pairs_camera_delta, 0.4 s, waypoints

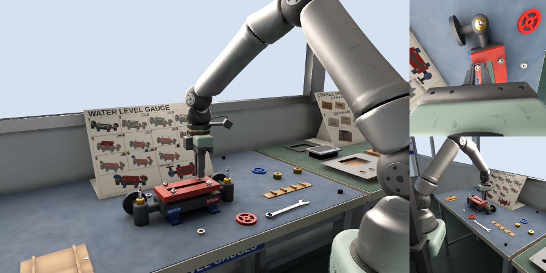R -15 108 882, 1 97 24, 33 22 -92, 12. Camera 1262, 0 -97 -24

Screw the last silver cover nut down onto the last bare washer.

position x=-1 y=+1 z=+1 rotation rx=+0.2 ry=+39.0 rz=+9.7 grip=-12
